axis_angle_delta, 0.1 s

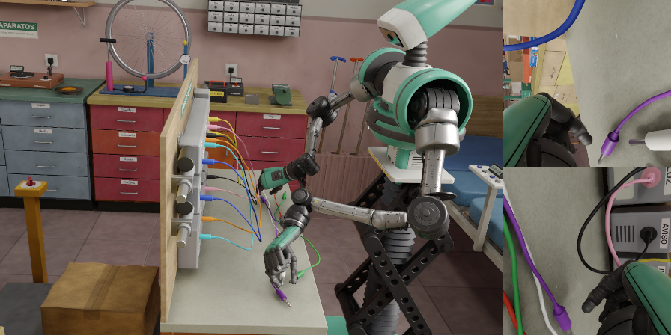R 403 -174 860, 14 -67 -73, 98 21 0, 16, tips 15 25 124, 15 69 125, 6 43 74, -10 40 66, -22 39 59. L 388 383 862, -27 60 -75, -92 -38 2, 16, tips 15 -25 124, 15 -69 125, 6 -44 74, -10 -41 66, -22 -38 60. Base. Camera 561 1454 1590, -6 -93 -36, -100 4 6

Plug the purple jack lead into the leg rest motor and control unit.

right position: 0.1 0.0 -0.4; rotation: 0.01 0.00 -1.00 0.2; gripper: 1.6; thumb: 0.0 0.0 0.0; index: 0.0 0.0 0.0; middle: 0.0 0.0 0.0; ring: 0.0 0.0 0.0; little: 0.0 0.0 0.0
left position: 0.3 0.1 -0.4; rotation: 1.00 -0.01 -0.01 0.5; gripper: 1.7; thumb: 0.0 0.0 0.0; index: 0.0 0.0 0.0; middle: 0.0 0.0 0.0; ring: 0.0 0.0 0.0; little: 0.1 0.0 0.1
base: 0.0 0.0 0.0
